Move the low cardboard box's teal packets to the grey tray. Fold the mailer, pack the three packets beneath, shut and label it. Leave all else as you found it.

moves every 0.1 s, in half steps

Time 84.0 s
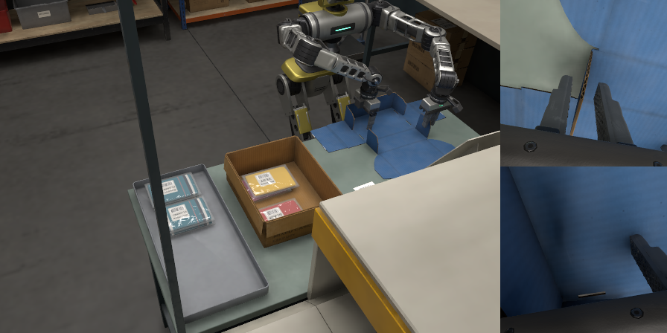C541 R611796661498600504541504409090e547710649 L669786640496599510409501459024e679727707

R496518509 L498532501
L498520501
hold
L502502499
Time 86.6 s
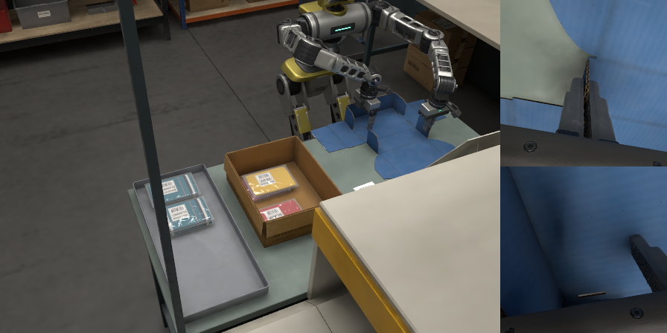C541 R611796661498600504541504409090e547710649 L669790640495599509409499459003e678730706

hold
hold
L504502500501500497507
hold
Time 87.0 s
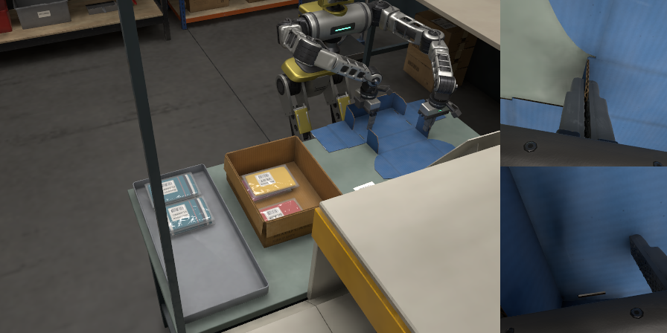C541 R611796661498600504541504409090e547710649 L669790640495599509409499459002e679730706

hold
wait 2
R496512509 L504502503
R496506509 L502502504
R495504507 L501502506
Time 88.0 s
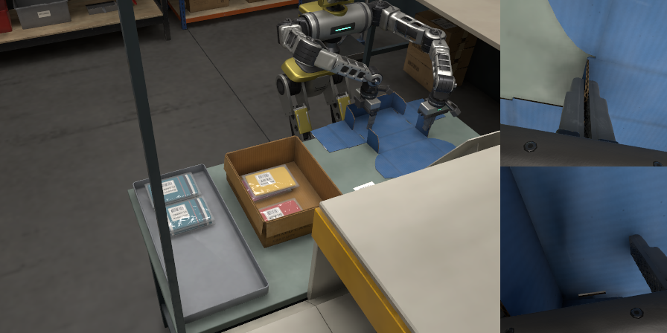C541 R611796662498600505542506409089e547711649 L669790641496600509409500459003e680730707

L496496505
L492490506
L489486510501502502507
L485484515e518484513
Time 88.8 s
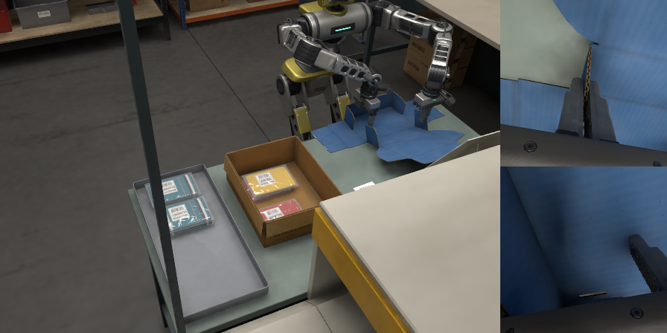C541 R611796662498600505542505409089e547711649 L666784648501600502409502458004e688726714

L474494532488502499500
L473500534486502498500
L473506534483504498500
L476512533482504496500
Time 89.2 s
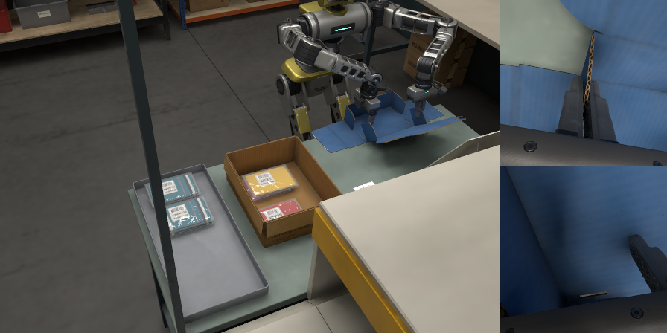C541 R611796662498600505542505409089e547711649 L663783654507599488409502458004e695724722

L477518530481502494500
L478524527478502493500e520500530
L481530524476504492500
L483532520476504492500
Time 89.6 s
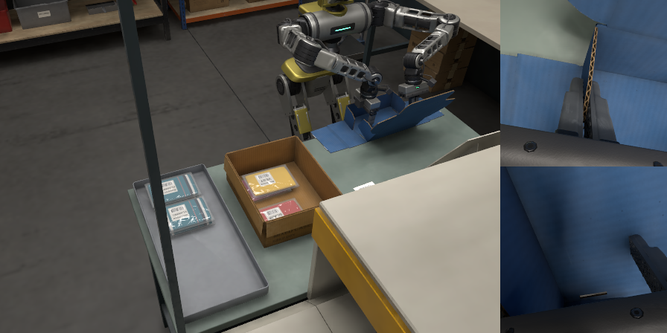C541 R611796662498600505542505409089e547711649 L660786660515594470409501458004e700724728

L486532516476502492500
L486530512478504493500
L489528508482504496500
L490522503490504498500
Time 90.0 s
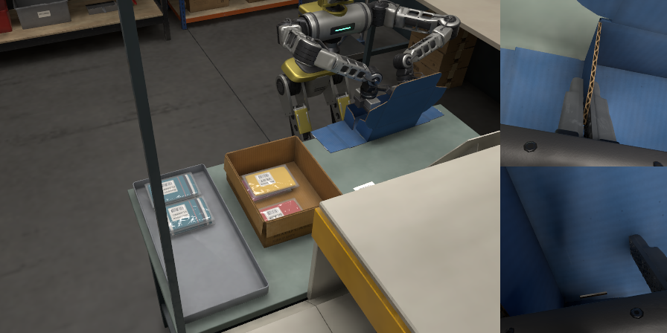C541 R611796662498600505541505409089e547711649 L659789663522586454409501458003e702727732

hold
hold
hold
L493526504502498504500
L492538511502494504500
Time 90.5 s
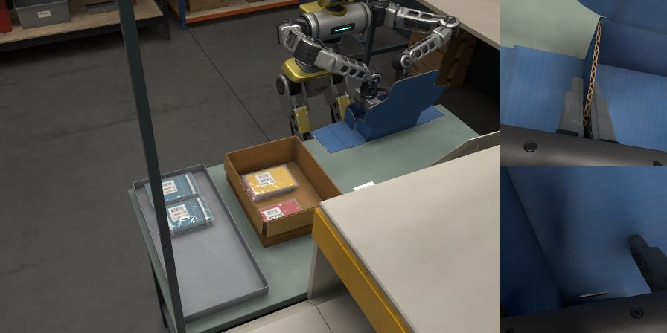C541 R611796662498600505541505409089e547711649 L659790663523586454410501457003e702728732

L490544512
L493544513
L494534510
hold
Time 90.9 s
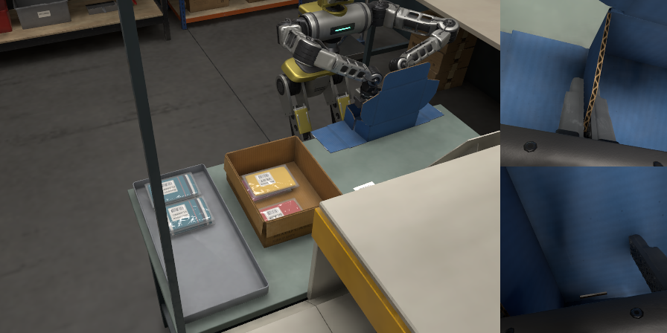C541 R611796662498600505541505409089e547711649 L658794665524586454411500455003e702731732

hold
L495528507503502501507
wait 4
L497522504501500502505
R496516502 L500518500
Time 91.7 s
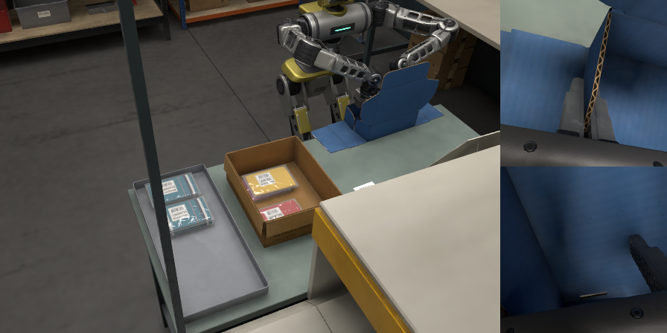C541 R611796662498600505541505409089e547711649 L658794665523586455411500455003e702731732

R496506505 L499518498
R494486505
R494446505e487470505
R497408499503502501500e479448511
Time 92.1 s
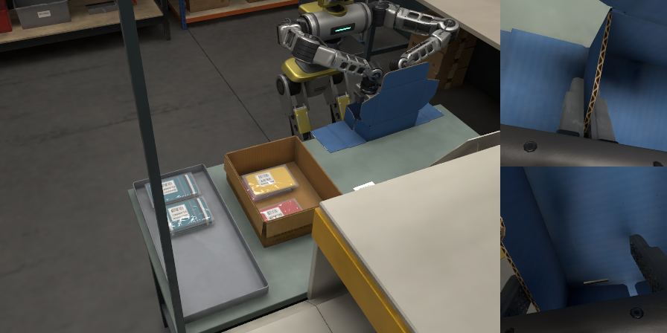C541 R610788663497600507541508409090e546708649 L658794665523586455411500455003e702731732

R490400494503506501500
R478412484500516500495
R462440470496544497500
R445468459495574494495e421472512
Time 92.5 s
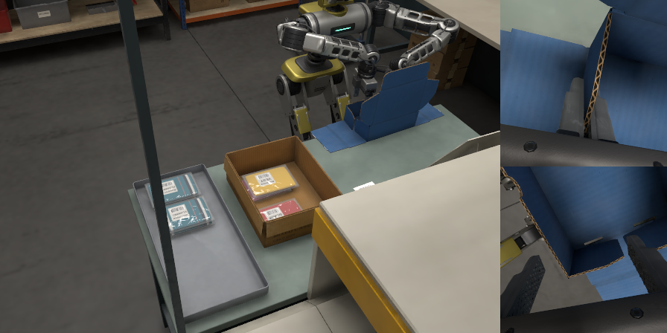C541 R603771659500600505518505402079e536699652 L658794665523586455411500455003e702731732

R434488451493588490500e409478516
R429494447491588491495e411488519
R426496444492588493500e415494522 Le498502496
R426496444492588493495e420498524
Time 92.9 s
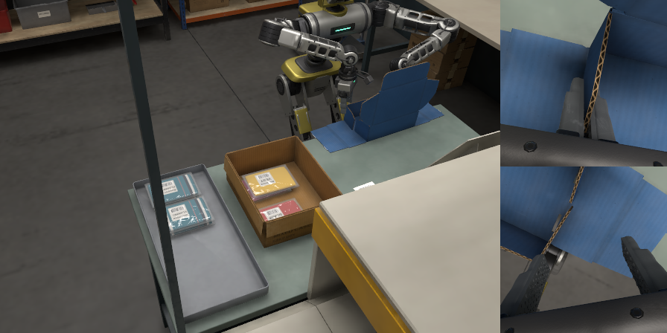C541 R587769647508600496452500412069e516696656 L658794665523586455411500455003e702730732

R427500446491588491500e423518520
R428506445492584493495e428534517
R431524446499566498500e444548509
R435546448506542503495
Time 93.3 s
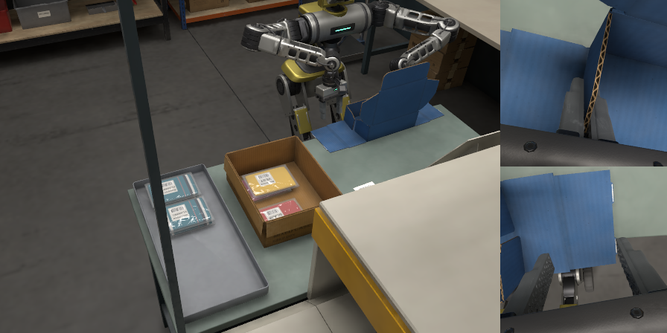C541 R571772636507599488413500451059e500702660 L658794665523586455411500455003e702730732

R444568453513520507500e481548494
R454580459516506510495e495550487
R463584468514500509500
R474578475510500506495
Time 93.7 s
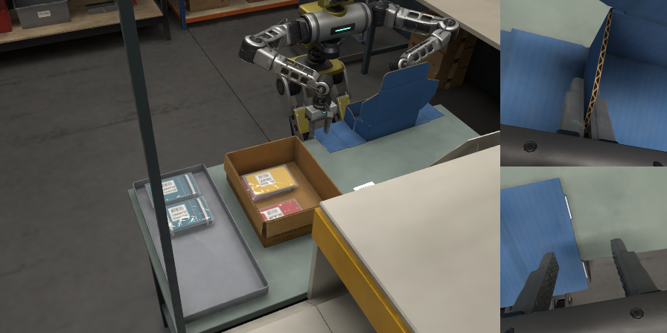C541 R562789628501600498410500456049e498713658 L658794665523586455411500455003e702730732

R486562487
R497542495501500502495
R501522497
R501508497500500500495
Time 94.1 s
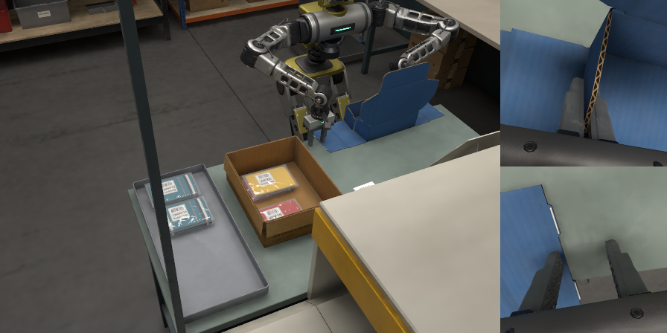C541 R561796627500600500410500456040e500716656 L658794665523586455411500455003e702730732

hold
R499506498500500500495
hold
R499506498501500502495
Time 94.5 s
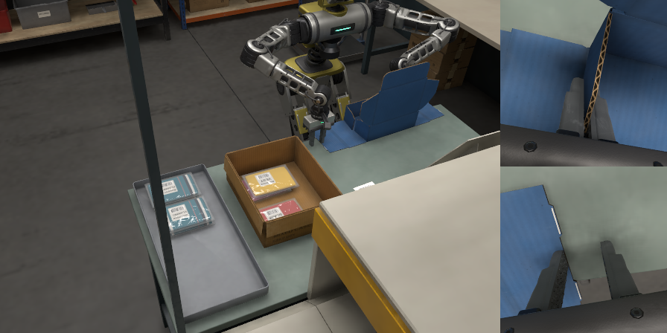C541 R561796627501600500410501456030e500717656 L658794665523586455411500455003e702730732

hold
R497506499498500501495
hold
R497506499501500502495
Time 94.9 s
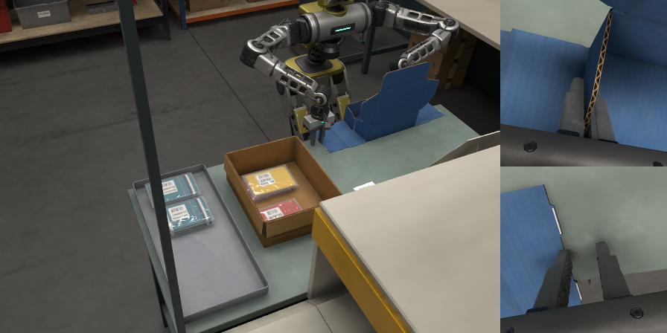C541 R561796627501600500410501456022e499717656 L658794665523586455410500455003e702730732

hold
R496506497501500502495
hold
R496502497499500503522
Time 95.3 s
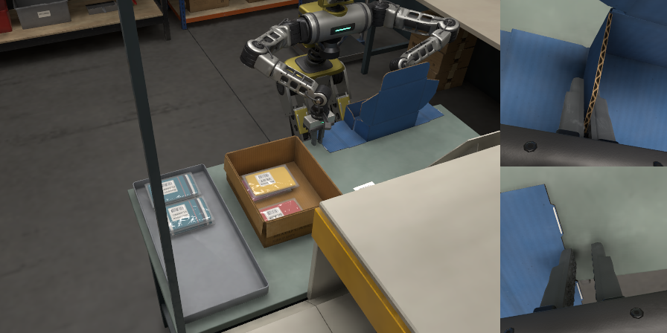C541 R561796627501600500410501456021e500717656 L658794665522586455410500456003e702730732

R496492500499502503500 L500518500
R502486504500502500462
R502488499
hold
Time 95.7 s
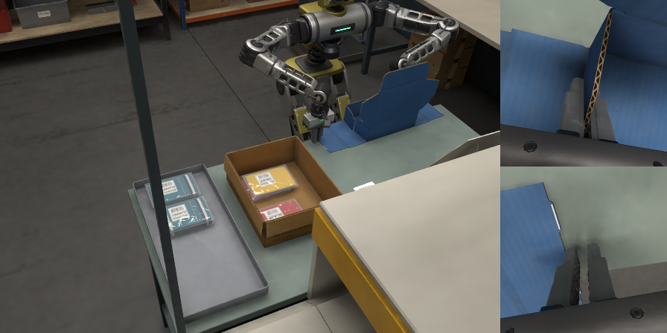C541 R560794627501600500410500457000e499716657 L658794665523586455410500455003e702730732

hold
R502504499
R502514499
R504520500
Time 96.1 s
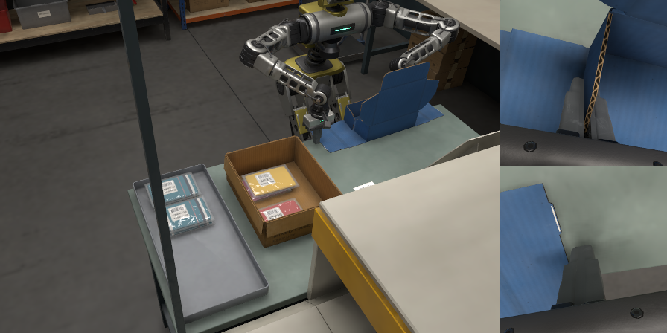C541 R561796627501600500410500456000e499716656 L658794665523586455410500455003e702730732

R512514505
R515504508e506512495
R511500503
R502496499
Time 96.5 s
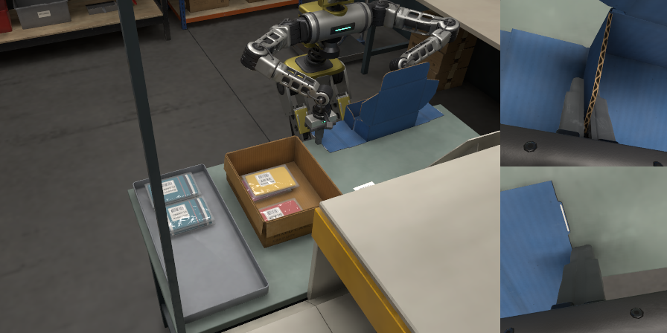C541 R563797628500600500410500457000e500718655 L658794665523586455410500455003e702730732

R503490501
R504484500
R505482502
R508476503
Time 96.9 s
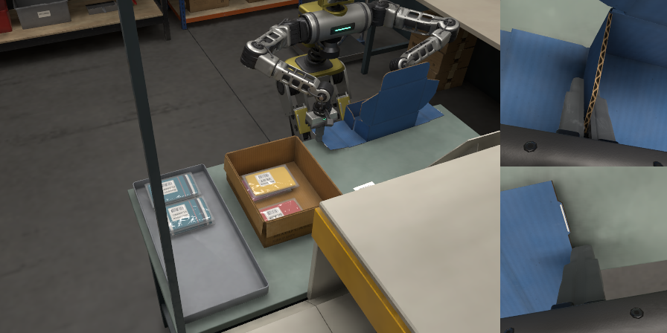C541 R563793628500600500410500457000e500717656 L658794665523586455410500455003e702730732

R511470503
R516468505
R523466509
R529466512
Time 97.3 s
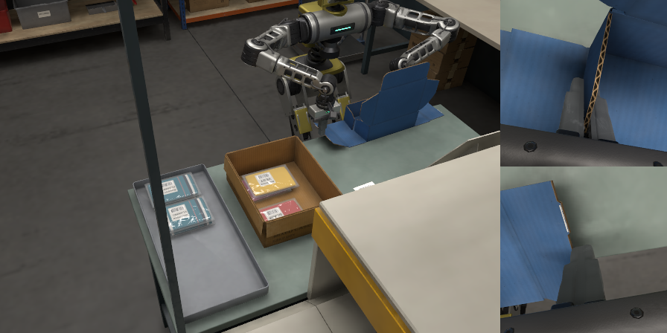C541 R566786629500600499410500457000e500715656 L658794665523586455411500455003e702730732

R532470513
R532480515503498494500
R535500515510498484500e500502500
R538516516514500475500e490512503
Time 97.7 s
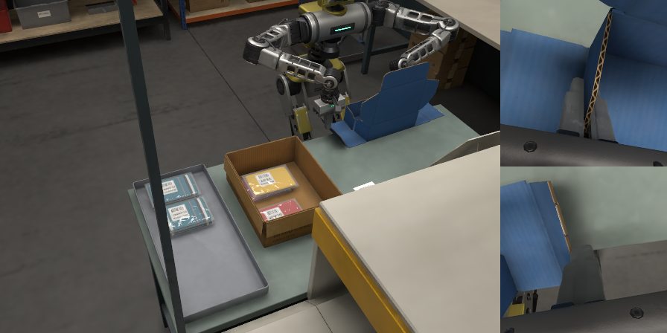C541 R572782632507600504410508456000e502713655 L658794665523586455411500455003e702730732

R535530515516500469500
R525518509513500468500
R522496504508500471500
R525476500504500473500
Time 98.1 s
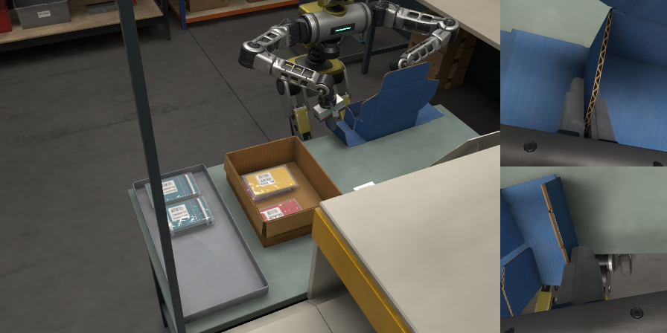C541 R577783634529595511415531458000e498718657 L658794665523586455411500455003e702730732

R531464499500498475500
R536464499495498478520
R538468498493500481500
R538474498493500486525
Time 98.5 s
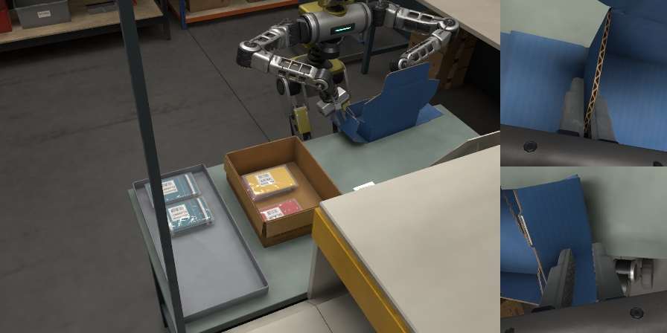C541 R585776634543590508421542456034e495718658 L658794665523586455411500454003e702730732

R541480501495498487500
R545490508496498488520e516492492
R548500513500500491500
R548506518504500491500
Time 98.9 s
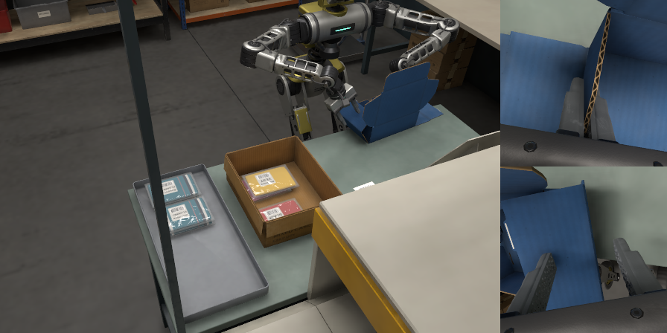C541 R594773637550586508425548454060e499717657 L658794665523586455411500454003e702730732

R543512523506500490500
R542512523504498491496
R538510521503498494500
R534510518503500496492
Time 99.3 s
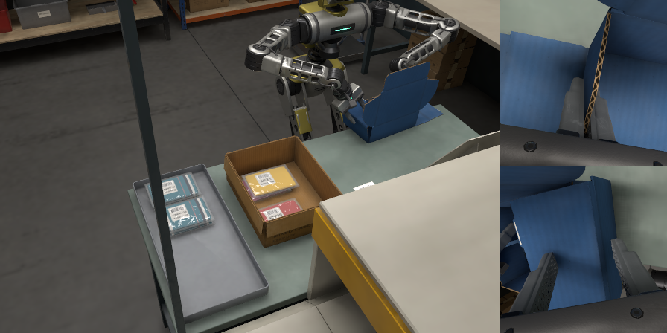C541 R603775642556582511429554455050e503719654 L658794665523586455411500455003e702730732

R532510515
R526512511497500506497
R514520506489504522500e547468487
R504528500482506534495e561456486
